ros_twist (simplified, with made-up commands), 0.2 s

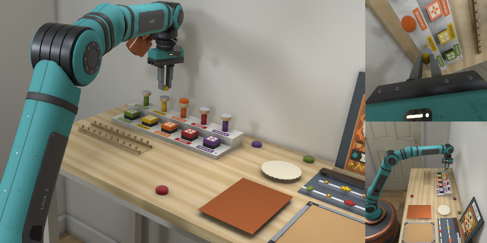R 897 208 931, 0 0 -100, -95 31 0, 19. Base. Camera -275 -630 1380, 78 51 -37, 56 -83 5

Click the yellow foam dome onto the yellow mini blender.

twist: {linear: {x: -0.006, y: -0.005, z: -0.068}, angular: {x: 0.00, y: 0.00, z: 0.00}}
gripper: {position: 0.014}
cmd_vel: {linear: {x: 0.000, y: 0.000}, angular: {z: 0.00}}
